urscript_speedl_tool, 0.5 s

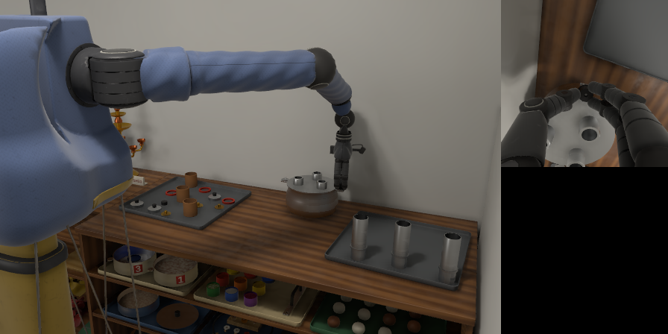R 358 688 1808, 0 100 0, -24 0 -97, 12, tips 0 -19 176, 15 15 177, -15 17 177. Base. Camera 823, 0 32 95, 100 1 0

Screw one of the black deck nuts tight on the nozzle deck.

speedl(in_tool([0.006, 0.002, 0.000, 0.01, -0.01, 1.81]), a=5)
rq_move(255)
set_thumb([0.000, 0.000, 0.000])
set_index([0.000, 0.000, 0.000])
set_middle([0.000, 0.000, 0.000])
set_base([0.000, 0.000, 0.000])
